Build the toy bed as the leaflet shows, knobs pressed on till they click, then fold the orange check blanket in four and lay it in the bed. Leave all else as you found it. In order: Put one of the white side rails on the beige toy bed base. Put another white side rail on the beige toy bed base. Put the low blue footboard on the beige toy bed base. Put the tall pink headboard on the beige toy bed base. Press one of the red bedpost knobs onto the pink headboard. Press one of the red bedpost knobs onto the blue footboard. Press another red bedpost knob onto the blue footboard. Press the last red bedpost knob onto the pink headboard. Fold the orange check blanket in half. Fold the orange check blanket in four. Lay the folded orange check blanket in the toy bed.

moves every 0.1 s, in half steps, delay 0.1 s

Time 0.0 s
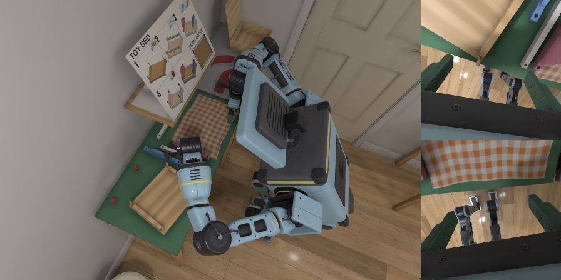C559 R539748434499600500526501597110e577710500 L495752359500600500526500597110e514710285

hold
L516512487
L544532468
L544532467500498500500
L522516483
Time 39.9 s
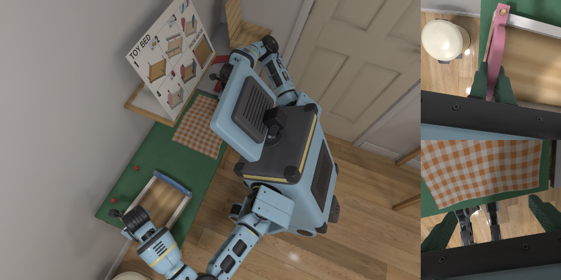C559 R530748443499600500539501592110e577710503 L443767306482598511551500586012e509734250

L499504502500500500522
hold
hold
hold
L501476498
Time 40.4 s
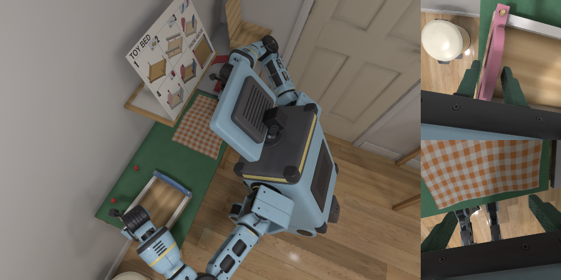C559 R530748443499600500539501592110e577710503 L443768306482598511551500586034e509735250

L500434500
Re500500500 L480426511500496500510e471472527
L443460528500488500500
L421500543498482499500
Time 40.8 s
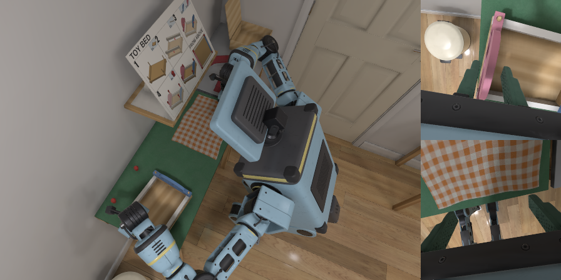C559 R530748443499600500539501592110e577710503 L442758307482598511550500586037e506732253

L419528553498482499500
L428542557500484500500
L436552560499484502500
L444560561499480502500e460504559
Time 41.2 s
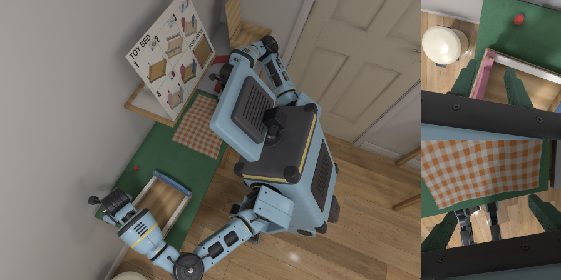C559 R530748443499600500539500592110e577710503 L424762319481598508538500593044e492730270

L450566561499476502500
L455568561501474503500
L457570562502474501500
L466556549500480500500
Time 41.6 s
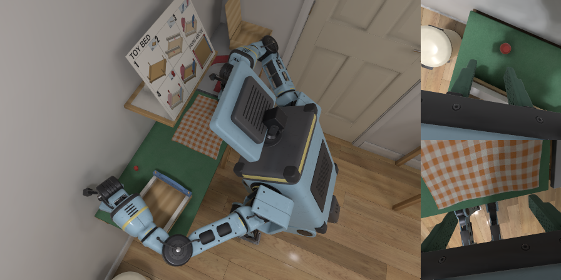C559 R530748443499600500539501592110e576710503 L413776333480598505521500598044e484733284

L484528523499490502500
hold
L501500498
hold
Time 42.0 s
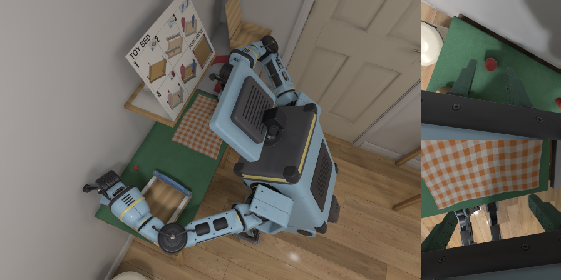C559 R530748443499600500539501592110e576710503 L410781337479598503514500599044e482734288

L497512501
L496530500
L494540500
L494540500
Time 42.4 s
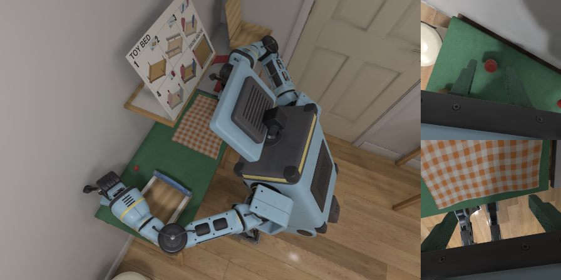C559 R530748443499600500539501592110e577710503 L410786337479598503514500599044e482737288

L496528500
L497514501
hold
hold
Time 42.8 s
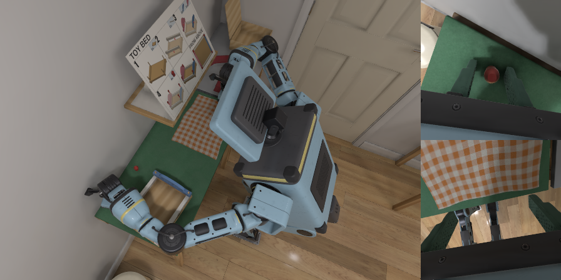C559 R530748443499600500539501592110e576710503 L409791337479598503514500599044e482739289

L500500500500500500460
L500500500500500500460
L500500500500500500460
L500500500500500500473
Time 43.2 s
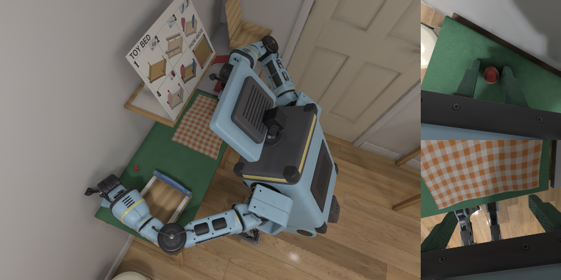C559 R530748443499600500539501592110e577710503 L409791337479598503514500599027e482739289

hold
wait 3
L500492500
L503480497
L513454484500506500500
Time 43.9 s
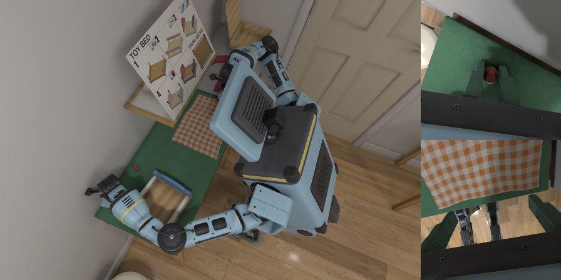C559 R530748443499600500539501592110e576710503 L409790337479598503514500599020e482738289

L523430466500514500500e517468459
L529420456500516500500e523464451
L534422456501516498500
L537430453501518498500
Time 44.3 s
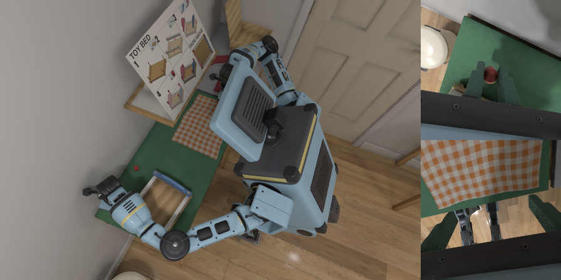C559 R530748443499600500539501592110e577710503 L413777331479598505522500598020e485733281

L541440448500520500500
L541472448500518500500
L538502455499516497500
L522512474
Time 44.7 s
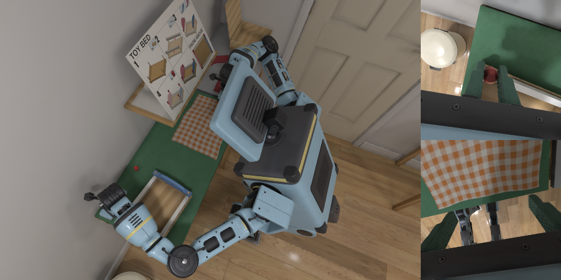C559 R530748443499600500539501592110e577710503 L423765319480598508536500593020e494731267

L508506492
L500502500500500500500
hold
L500500500
